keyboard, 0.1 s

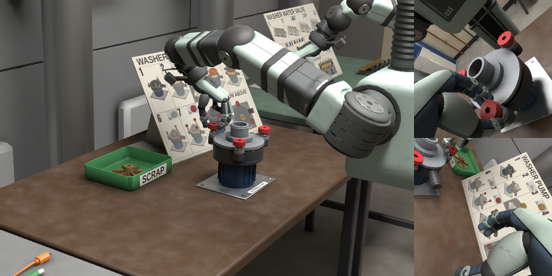R 259 440 1806, 1 100 -4, -100 2 4, 60, tips 13 3 105, 20 76 106, 5 76 105, -9 34 55. L 35 502 1623, 0 100 0, -97 0 23, 24, tips 12 -19 105, 20 -55 105, 6 -57 105, -9 -36 47. Base. Camera 643, 1 32 95, 100 -3 0

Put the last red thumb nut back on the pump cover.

L> r1 q13 thumb 0 1 -1 middle 0 -1 0
